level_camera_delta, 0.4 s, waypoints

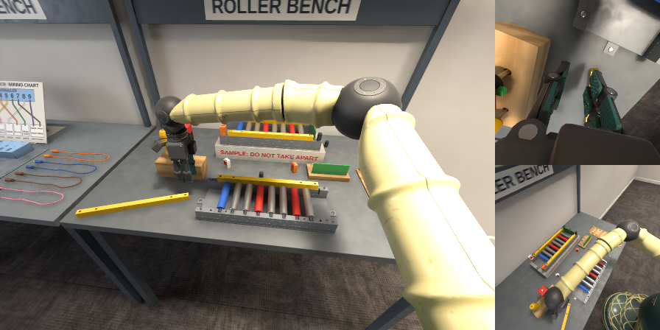R -215 458 548, 1 100 -1, -4 -1 -100, 34. Base. Camera 542, 0 61 80, 100 0 0

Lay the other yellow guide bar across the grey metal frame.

R500500500500500500500 B500500524
